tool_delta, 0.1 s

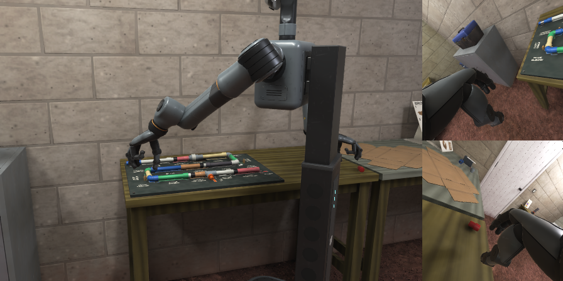R 653 465 1633, 22 98 -4, 96 -22 -16, 56, tips 17 10 124, 27 83 125, 6 83 125, -13 40 67. L -222 358 1167, 0 100 -1, 94 0 -34, 56, tips 16 -11 123, 27 -83 124, 6 -83 124, -13 -40 67. Base. Camera 543, 0 23 97, 100 0 0

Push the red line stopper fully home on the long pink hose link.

R519544509498499504499t500500500i500500500m500500500r500500500 L500500500500500500501t500500500i500500500m500500500r500500500 B500500500
